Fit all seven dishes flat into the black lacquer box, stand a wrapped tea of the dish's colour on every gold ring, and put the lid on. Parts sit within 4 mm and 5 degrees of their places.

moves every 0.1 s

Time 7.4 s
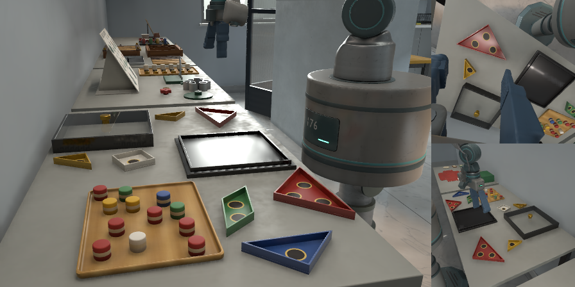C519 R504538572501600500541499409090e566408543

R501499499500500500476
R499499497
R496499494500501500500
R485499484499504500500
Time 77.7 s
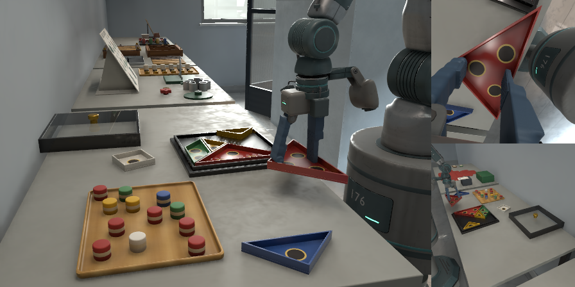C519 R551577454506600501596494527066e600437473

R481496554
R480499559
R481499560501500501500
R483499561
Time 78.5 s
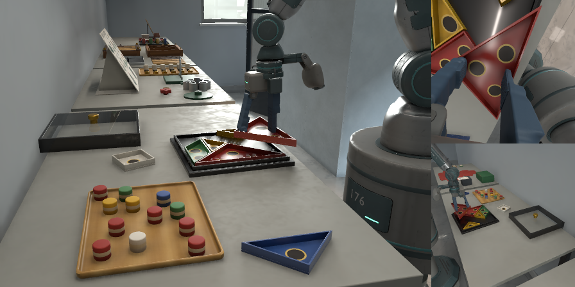C519 R535577504506600500596494527066e591439488

R491501547
R494504531
R497508516
R499510505
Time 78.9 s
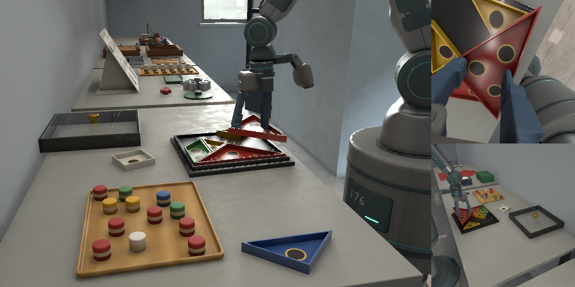C519 R532579515506600500596494527066e586441494

R501510501
R501506500
R501501500
hold
hold
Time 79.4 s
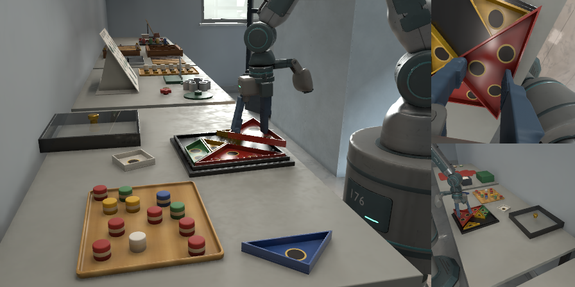C519 R532582515506600501596494527066e584442495

hold
R501500499
R501503498500500501500
R501505498
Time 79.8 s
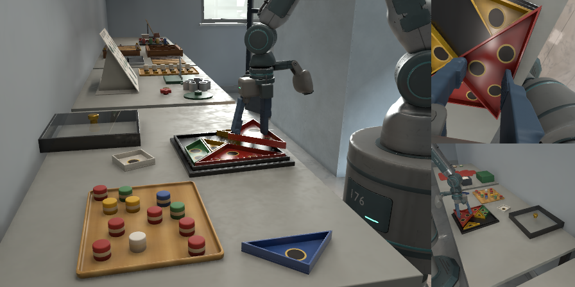C519 R532583515505600501596495526066e583443495

R501506499
R501508499
R501509499
R501509500
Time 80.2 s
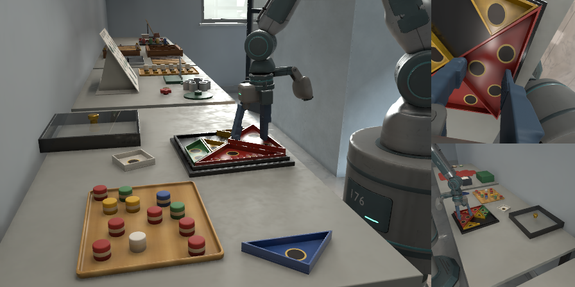C519 R532588515505600501596495527066e580444496

R501508500
R502506500
R501503500
R501500500
hold
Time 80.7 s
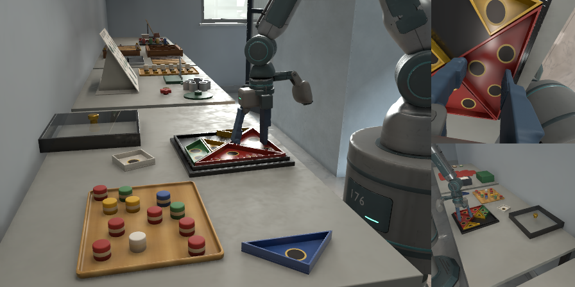C519 R532590515505600501596495527066e578445497

hold
R501500500500500500490
hold
hold
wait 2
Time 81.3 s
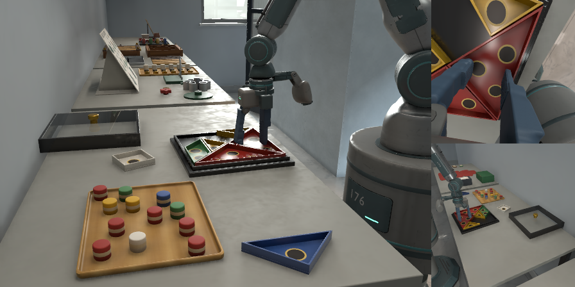C519 R532590515505600501596495527056e577445497

hold
R501498499
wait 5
R502499499
hold
hold
hold
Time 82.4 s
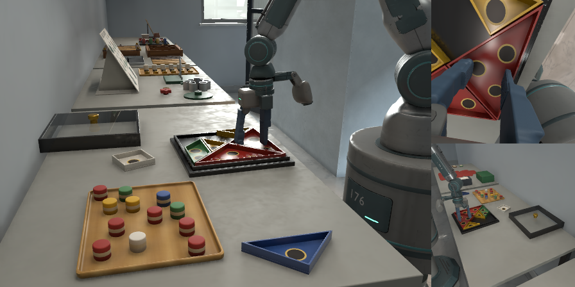C519 R532590515505600501596495527056e577445497

R501492499
R501485498
R501475493500498501500
R501471486500495500500
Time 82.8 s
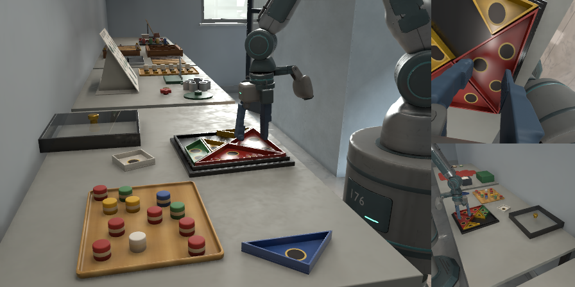C519 R532585514505600501596495528056e582443495

R501477469500489500500
R500489453500484500460
R500497442500480499500
R500499437500478499500
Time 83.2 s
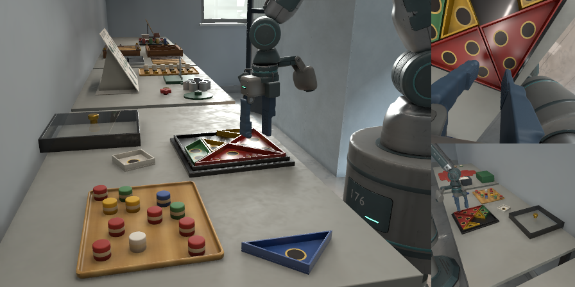C519 R532579496505600503588494548035e588440486

R501499435500477500500
R501499434499477500500
R501499434499477500500
R500500435499477499500
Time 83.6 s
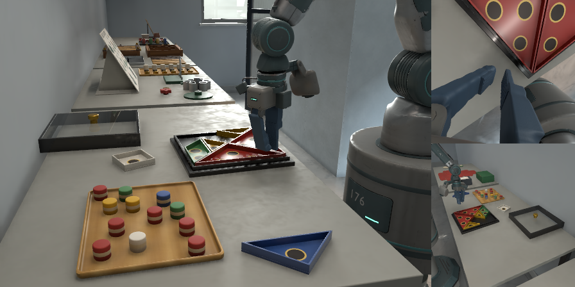C519 R533578469504600506567493574016e589440476

R500500435499476499500
R500500434499476500500
R501499434499477500500
R501499435499477500500
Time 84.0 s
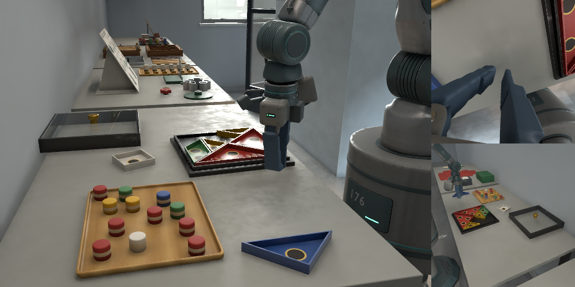C519 R533579441502600508537492592016e587442465

R500499435499477500500
R499500435499477499500
R500500435499477499500
R500500436499477500500
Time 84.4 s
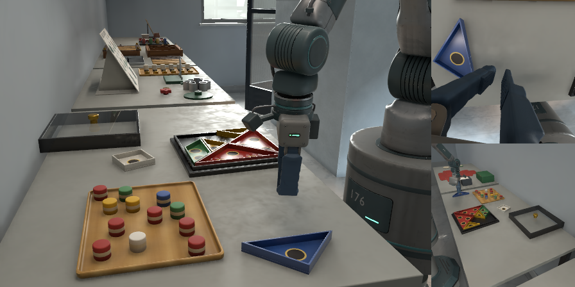C519 R533579414501600509504491599016e584446451

R500499441499479500500
R499499450499483500500
R499501468499489500500
R500503484499494500500
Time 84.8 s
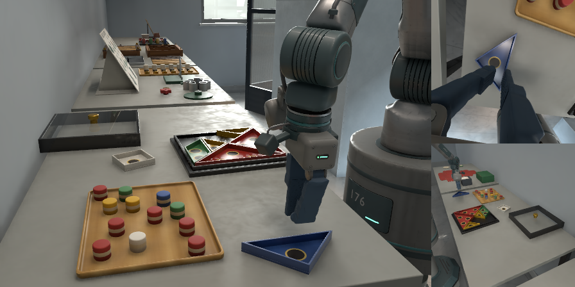C519 R534579393498600510480490597016e583452440

R500505495
R500507499
R500505501499500500500
R500502501
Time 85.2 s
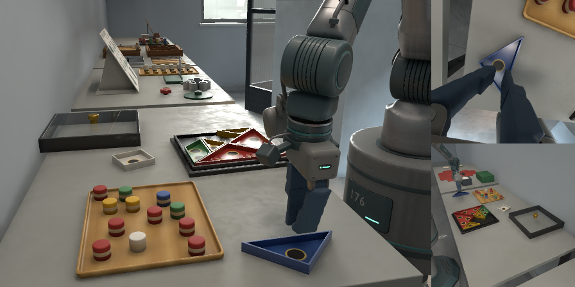C519 R534582391498600509477491597016e582453438

hold
hold
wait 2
R500499502
R500499503
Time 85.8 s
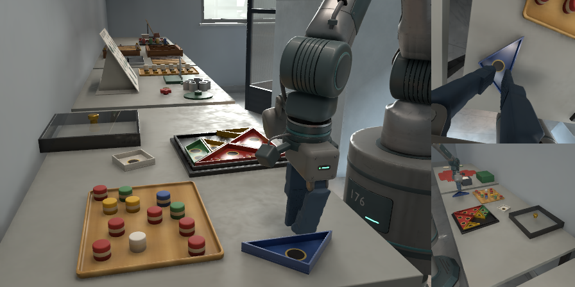C519 R533582392498600508477491597016e582453438

hold
hold
hold
R500504502
R500511502
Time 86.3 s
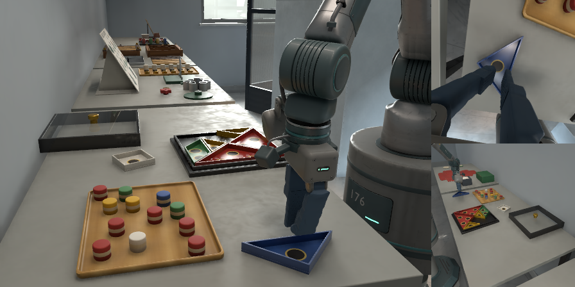C519 R533583392498600509477491597016e581453438

R500518502
R499520502
R500517502
R500512501
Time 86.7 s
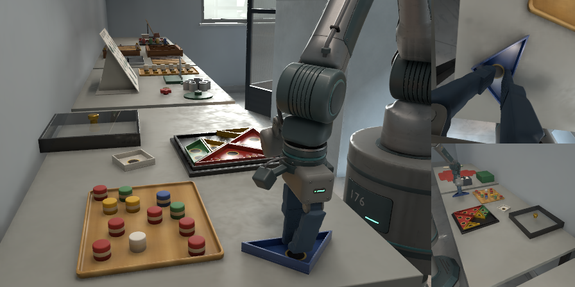C519 R533591392499600509477491597016e578457435

R501507501
R501503501500499501512
hold
hold
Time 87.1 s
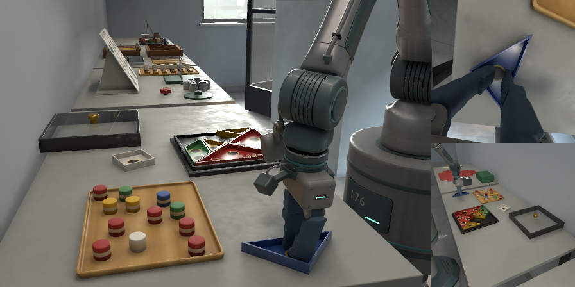C519 R533593392498600509477491597022e578458434

hold
hold
hold
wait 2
R500493501
